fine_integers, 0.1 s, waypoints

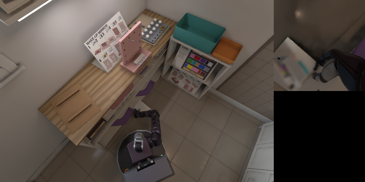R 518 -170 46, 61 -64 -47, -2 58 -82, 26, tips 13 20 104, 20 59 106, 5 59 105, -8 34 55, -18 33 50. Base. Camera -23 0 1817, 41 -13 -90, -37 -93 -4
51775,-17002,4624,-4210,22624,-11575,2636,1260,1987,10445,1991,5868,10551,536,5899,10488,-830,3357,5506,-1800,3271,5025,0,0,0

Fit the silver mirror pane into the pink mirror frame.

51775,-17023,4623,-4218,22631,-11569,1888,1260,2587,10445,1991,5268,10551,536,5499,10488,-858,3360,5586,-1759,3273,5041,-21,5,0
